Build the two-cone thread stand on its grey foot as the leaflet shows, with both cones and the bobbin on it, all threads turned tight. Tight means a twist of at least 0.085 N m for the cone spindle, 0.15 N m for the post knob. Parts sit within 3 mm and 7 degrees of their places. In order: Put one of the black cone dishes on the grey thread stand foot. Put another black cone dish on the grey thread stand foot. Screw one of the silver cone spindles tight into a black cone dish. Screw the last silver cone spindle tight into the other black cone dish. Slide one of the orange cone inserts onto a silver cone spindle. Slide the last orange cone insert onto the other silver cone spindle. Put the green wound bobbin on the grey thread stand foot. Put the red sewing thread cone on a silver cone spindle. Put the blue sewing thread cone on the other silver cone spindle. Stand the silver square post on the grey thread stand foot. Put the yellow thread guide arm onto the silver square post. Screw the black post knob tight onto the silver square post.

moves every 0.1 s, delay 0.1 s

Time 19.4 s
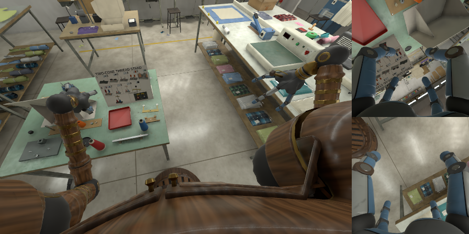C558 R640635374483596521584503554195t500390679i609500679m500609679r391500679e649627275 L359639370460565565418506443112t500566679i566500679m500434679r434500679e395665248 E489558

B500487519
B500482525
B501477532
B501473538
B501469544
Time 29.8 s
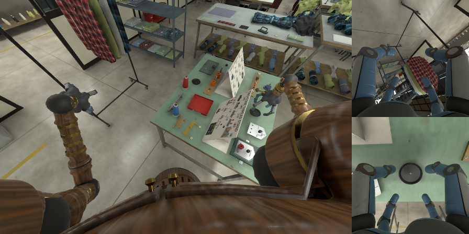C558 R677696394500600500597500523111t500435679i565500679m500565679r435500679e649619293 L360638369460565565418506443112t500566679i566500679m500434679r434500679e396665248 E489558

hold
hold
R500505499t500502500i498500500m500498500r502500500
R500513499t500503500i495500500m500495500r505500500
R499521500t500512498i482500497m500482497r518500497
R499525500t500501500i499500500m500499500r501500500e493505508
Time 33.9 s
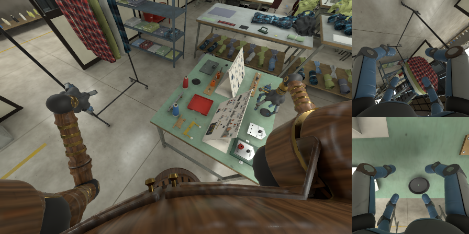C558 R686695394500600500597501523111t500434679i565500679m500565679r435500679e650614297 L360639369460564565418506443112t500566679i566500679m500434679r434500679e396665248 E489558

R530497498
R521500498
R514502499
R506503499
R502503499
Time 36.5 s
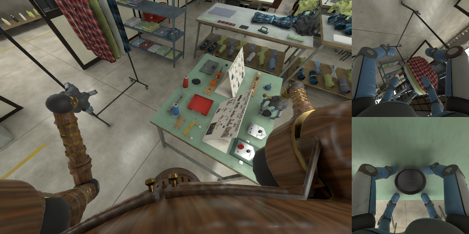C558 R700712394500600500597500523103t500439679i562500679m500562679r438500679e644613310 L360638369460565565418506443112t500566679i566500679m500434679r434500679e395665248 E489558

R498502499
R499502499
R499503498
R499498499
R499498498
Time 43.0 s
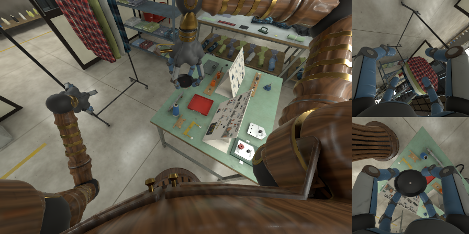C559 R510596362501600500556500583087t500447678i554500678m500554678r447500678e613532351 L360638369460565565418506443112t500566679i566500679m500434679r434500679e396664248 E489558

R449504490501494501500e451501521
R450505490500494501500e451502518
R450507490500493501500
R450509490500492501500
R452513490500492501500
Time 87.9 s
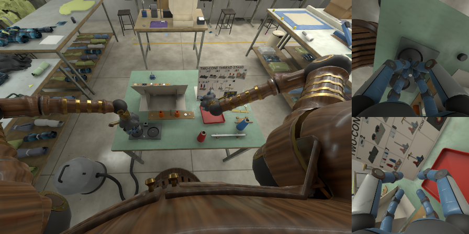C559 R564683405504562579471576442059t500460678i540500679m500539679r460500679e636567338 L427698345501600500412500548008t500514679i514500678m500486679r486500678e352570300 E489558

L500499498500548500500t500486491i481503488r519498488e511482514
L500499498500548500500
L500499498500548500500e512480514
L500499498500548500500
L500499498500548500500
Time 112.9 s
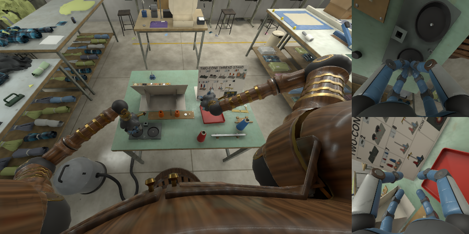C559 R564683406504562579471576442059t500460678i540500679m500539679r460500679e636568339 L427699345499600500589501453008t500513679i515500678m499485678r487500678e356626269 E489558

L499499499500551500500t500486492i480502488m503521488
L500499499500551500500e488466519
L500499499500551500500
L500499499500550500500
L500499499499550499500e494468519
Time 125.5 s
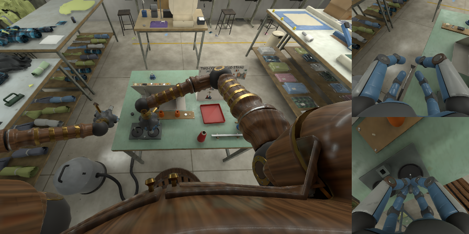C558 R459696346500600500526500403007t500487678i513500678m500514678r486500678e557596364 L379683368466562571545445570045t500532679i532500679m500468679r468500679e336578267 E489558

hold
hold
hold
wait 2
R501499499500503501500
R501499499500521501500
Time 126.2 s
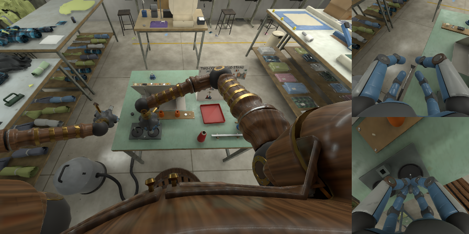C559 R459696345500600500525500403007t500487678i513500678m500514678r486500678e558596364 L379683368466562571545445570045t500532679i532500679m500468679r468500679e336578267 E489558

R502499499500539500500
R502500499500547500500
R501500500500548500500e503520492
R500499499500548500500
R501499499500548499500i481498488m501480488r520501488
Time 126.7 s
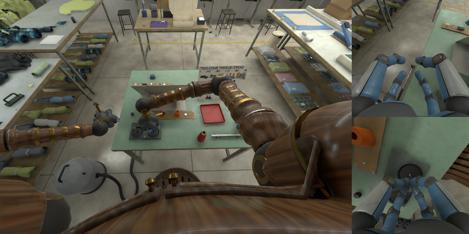C559 R459696345500600500450500414007t500487678i513500678m500514678r486500678e561608360 L379683368466562571545445570045t500532679i532500679m500468679r468500679e336578266 E489558

R501500499500548499500e501522490
R501500499501549500500
R501500499501550500500
R501499499500551500500e500524486
R501499499500550500500
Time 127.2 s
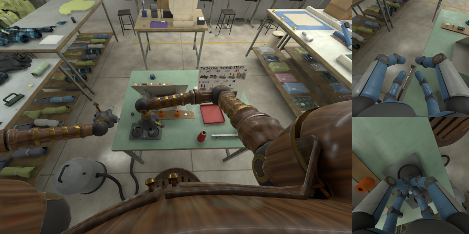C559 R459696345500600500400500492007t500487678i513500678m500514678r486500678e563621353 L379683368466562571545445570045t500532679i532500679m500468679r468500679e336578267 E489558

R501500499501550500500
R501500499501551500500e498525483
R501500499500551500500
R501500499500552500500
R501500499500553500500e494525478
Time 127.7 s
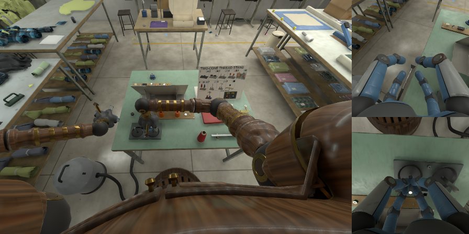C558 R459696346500600500431501573007t500487678i513500678m500514678r486500678e563633344 L379683368466562571545445570045t500532679i532500679m500468679r468500679e336578267 E489558

R501499499501553500500
R501499499501552499500e491524477
R501500498500552499500
R500500499501553500500e490522475
R501500499501553500500
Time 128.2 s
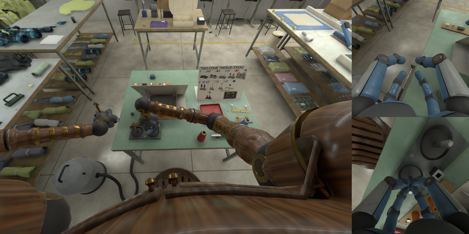C558 R459696346501600498537501593007t500487678i513500678m500514678r486500678e558650328 L379683368466562571545445570045t500532679i532500679m500468679r468500679e336578267 E489558

R501499499501552500500e488518475
R501499499501552500500
R501500499501553499500e487514477
R501500498501548499500t500509495i487499492m501486492r515500491
R500500499501530500500t500503499i496500498m500496498r504500498
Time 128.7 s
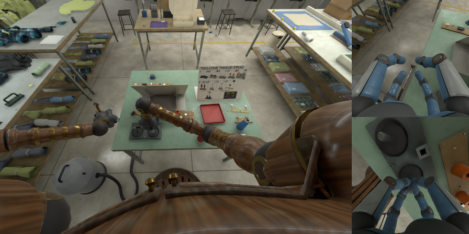C558 R459696346500600498597500525007t500487678i513500678m500514678r486500678e553658316 L379683368466562571545445570045t500532679i532500679m500468679r468500679e336578267 E489558

R501500499501511500500t500499500i501500500m500501500r499500500
R501499499501500500500t500499500i501500500m500501500r499500500
R501499499500491500500t500498499i502500499m500501499r498500499
R501499499500472500500t500498499i502500499m500502499r498500499e506491517
R501499499500455500500t500494500i506500500m500505500r495500500
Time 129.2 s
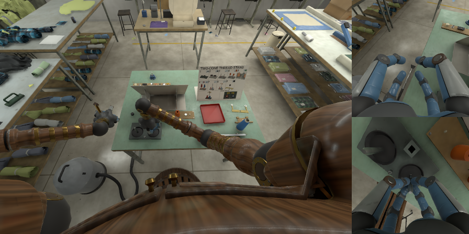C558 R459696346500600499600500504012t500485679i516500678m500517679r484500679e552660312 L379683368466562571545445570045t500532679i532500679m500468679r468500679e336578267 E489558

R501499500500448500500m500506501e511483527
R501499500500447501500m500504501
R501499500499447501500t500498500e511479529
R501499499499447500500t500499500
R501499500499448500500e508475529
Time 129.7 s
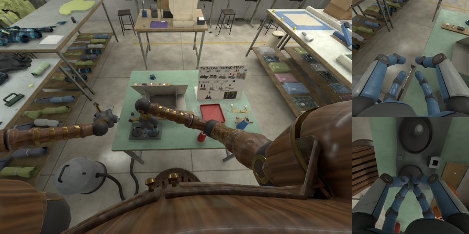C558 R459697345501600500554500584023t500479679i521500678m500522679r479500679e558651326 L379683368466562571545445570045t500532679i532500679m500468679r468500679e336578267 E489558

R501499499499448500500r499500500
R501498500499448501500e506473527
R501498499499448501500
R501499500499447500500e503472525
R501499499499447500500
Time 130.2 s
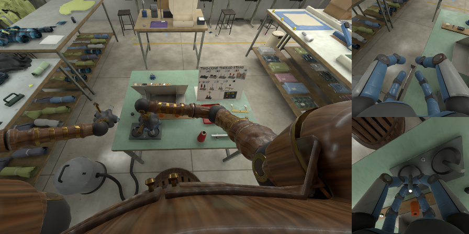C558 R459697345501600500447500585024t500478679i522500678m500522679r478500679e562634344 L379683368466562571545445570045t500532679i532500679m500468679r468500679e336578267 E489558

R501498499499449500500e501472521
R501499499499450501500
R501499500500450501500e499473518
R501499500500450500500
R501498500499450500500
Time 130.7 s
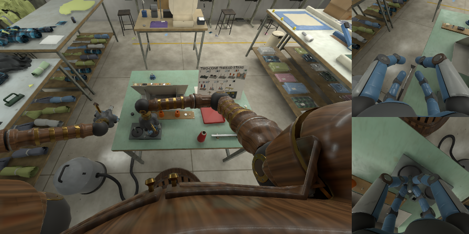C558 R459697345501600501400501501024t500478679i522500678m500522679r478500679e562619354 L379683368466562571545445570045t500532679i532500679m500468679r468500679e336578267 E489558

R501499499499451500500e496475513
R501499499500451500500
R501499499500450501500
R501499499499450501500e495476511
R501499499499452500500
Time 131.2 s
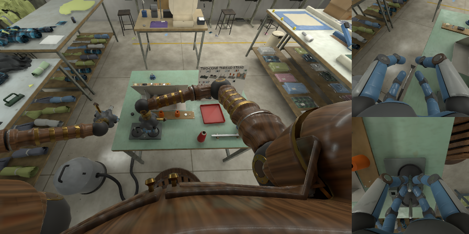C558 R459697345500600500443500418024t500478679i522500678m500522679r478500679e560605361 L379683368466562571545445570045t500532679i532500679m500468679r468500679e336579267 E489558

R501499500500453500500
R501499499500452500500
R501498499500452500500t500504500i497500500m500495500r504500500e493479507
R501499500500453501500t500505500i496500500r505500500
R501499499500453501500m500494500
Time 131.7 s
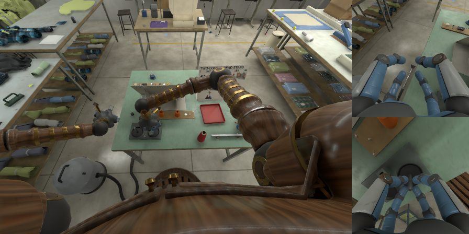C559 R459696345500600500533500405020t500480679i521500678m500520679r479500679e556594365 L379683368466562571545445570045t500532679i532500679m500468679r468500679e336578267 E489558

R501499499500452500500t500505500i496500500m500494500r505500500e492483504
R502499500500454500500t500505500i496500500m500494500r505500500
R501499500499471500500t500499500i496500500m500494499r505500500
Rt500499500i500499500m501499499r506500500
R501500499500499500500t500504498i496499498m501494497r504500498
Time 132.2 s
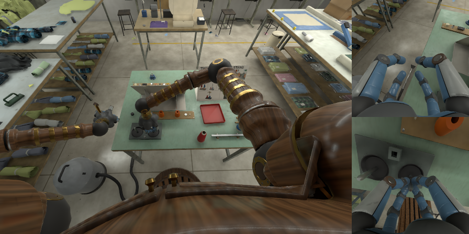C559 R459696345500600499587499451011t500484679i517500679m499515680r485500680e554588366 L379683368466562571545445570045t500532679i532500679m500468679r468500679e336578267 E489558

R501500499t500511495i488500493m501486492r512501492
R501499499500502501500t500513494i484500491m501482490r515501490
R501499499500519501500t500511494e502505499
R501499499500538500500
R502499499500546500500t500511494i484499491m500481489r515500491
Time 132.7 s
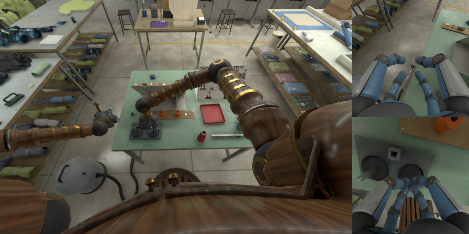C559 R459696345500600499575500434008t500486679i516500679m499513679r487500679e555590365 L379683368466562571545445570045t500532679i532500679m500468679r468500679e336578266 E489558

R502499499500548500500t500513492i481500489m500480487r517500489e505518495
R502499499500548499500t500515492i480500488m501478486r519500488
R502499499500548499500t500515491
R502499499501548500500e505519494
R502499498501548500500
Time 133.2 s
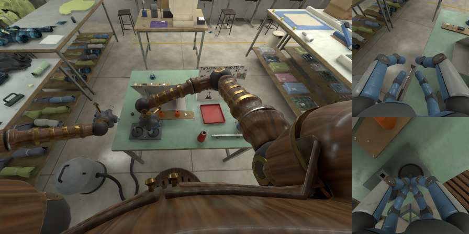C559 R459697345500600500502500400007t500486679i515500678m499513679r487499679e558599363 L379683368466562571545445570045t500532679i532500679m500468679r468500679e336578266 E489558

R502498498500548500500
R502499498500549500500e504521491
R502499498500550500500
R502498498500550500500
R502498497500550500500e501525487
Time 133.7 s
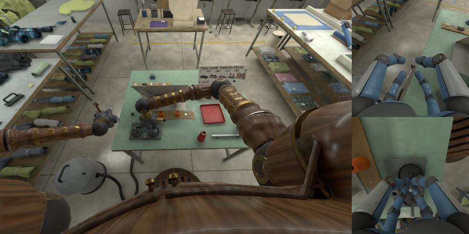C559 R459697346500600501414500449007t500486679i515501678m499513679r487500679e562614357 L379683368466562571545445570045t500532679i532500679m500468679r468500679e336578266 E489558

R502498497500550499500
R501498497499550500500e500524486
R501498497500550500500
R501498497500550500500
R501498497500551500500e498526481
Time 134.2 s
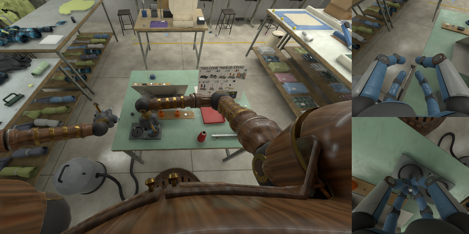C559 R459697346501600500410501543007t500486679i515501678m499513679r487500679e563628348 L379683368466562571545445570045t500532679i532500679m500468679r468500679e336578266 E489558

R501498497500552500500
R501498497500552500500e495526479
R500498497500552500500r518501489
R500498497501552500500e492525476
R500498498501553500500
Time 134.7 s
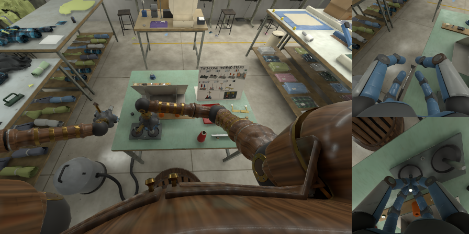C559 R459697346501600499489501599007t500486679i515501678m499513679r487500679e561643335 L379683368466562571545445570045t500532679i532500679m500468679r468500679e336578266 E489558

R500498498500553500500e490523474
R500498498500552500500
R500498498501552500500e488520475
R500498499501553500500
R500498499501553500500e487516476
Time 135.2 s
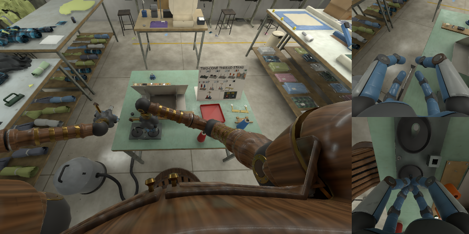C558 R459697345500600499573501569007t500486679i515501678m499513679r487500679e557653323 L379683368466562571545445570045t500532679i532500679m500468679r468500679e336578267 E489558

R501498499501552500500t499514492i482499489m502479487r516500490
R501499499501538500500t500506497i492500496m501490495r507500496
R501499499501518500500t500499500i500501500m500501500r499500500
R501499499501504500500i501500500e499498503
R501499499500496500500t500498500i501500500m500502500r498500500
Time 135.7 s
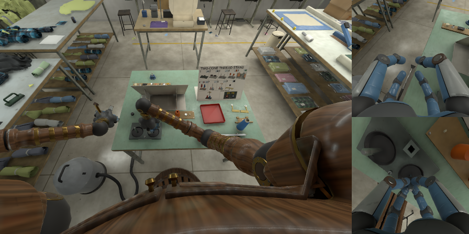C558 R459697346500600499600500498010t500485679i517501679m499515680r486500679e552660313 L379683368466562571545445570045t500532679i532500679m500468679r468500679e336578267 E489558

R501499500500480500500t500498499i502500499m500502499r498500499
R501499500500460500500t500496499i503500499m500504499r496500499e507488520
R501499499500450500500t500495500i506499500m501507499r494500500
R501499499500447500500i504499501m501506500r494500501e511481528
R501499500499447500500i502499501m501504501
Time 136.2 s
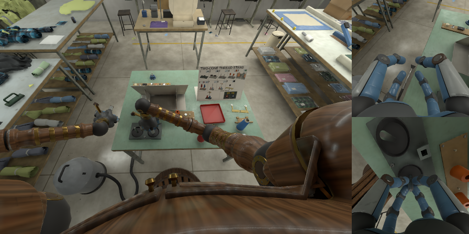C558 R459697345501600500582500557020t500480679i521500678m499520678r481500678e557654323 L379683368466562571545445570045t500532679i532500679m500468679r468500679e336578267 E489558

R501499500499448500500e509477530
R501499499499448501500
R501498499499447501500m500499500e508475528
R501498500499447500500
R501499500499448500500e504472526
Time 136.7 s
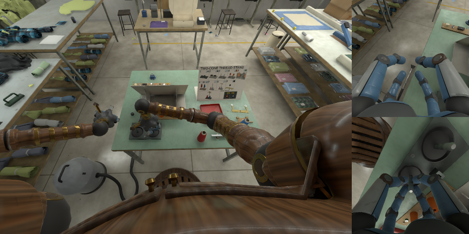C558 R459697345501600500503500600024t500479679i522500679m500522679r478500679e561644335 L379683368466562571545445570045t500532679i532500679m500468679r468500679e336578267 E489558

R501499499499448501500
R501498500499448501500e502472523
R501498499499448500500
R501499499500449500500
R501499499499450500500e498473518
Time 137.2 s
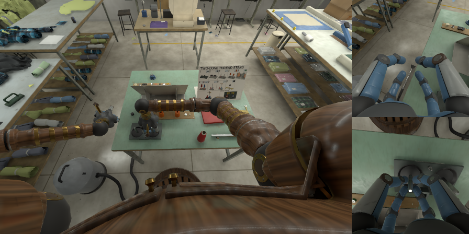C559 R459697345501600501411501546023t500478679i522500679m500522679r478500679e563626350 L379683368466562571545445570045t500532679i532500679m500468679r468500679e336578267 E489558

R501499500499451500500
R501499500500451501500
R501499499500450501500e496474514
R501498499499450500500
R501498500499450500500
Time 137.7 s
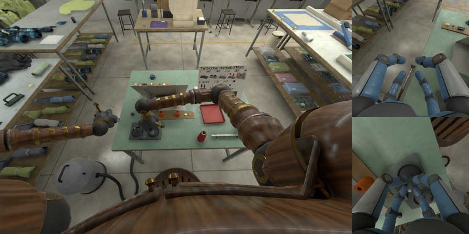C559 R459697345500600501412501452023t500478679i522500679m500522679r478500679e561611358 L379683368466562571545445570045t500532679i532500679m500468679r468500679e336579267 E489558

R501499499500450500500e494477511
R501499499500451500500
R501499499499452500500
R501499499499453501500e494479507
R501499500500453501500t500502500i497500500m500497500r503500500
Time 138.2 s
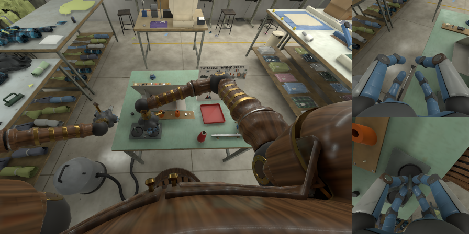C559 R459697345500600500489500401023t500478679i522500679m500522679r478500679e558598363 L379683368466562571545445570045t500532679i532500679m500468679r468500679e336578266 E489558

R501499500500452500500t500505500i494500500m500494500r505500500
R501499499500452500500t500505500r506500500
R501499499500453501500t500505500i494500500m500494500r506500500e494481505
R502499499500453501500t500505500i494500500m500494500r506500500
R501499499500463500500t500500499i499500499m500494499r506500499
